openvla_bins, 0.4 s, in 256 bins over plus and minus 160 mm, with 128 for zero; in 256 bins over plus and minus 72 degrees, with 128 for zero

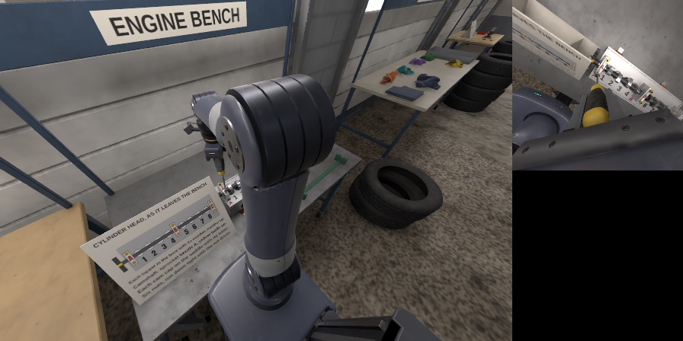R -130 -21 619, 0 67 74, -1 -74 67, 29. Base. Head -40 48. Camera 778, 0 -67 -74

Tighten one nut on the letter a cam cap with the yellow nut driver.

128 129 128 128 185 191 0 128 128 128 128 128
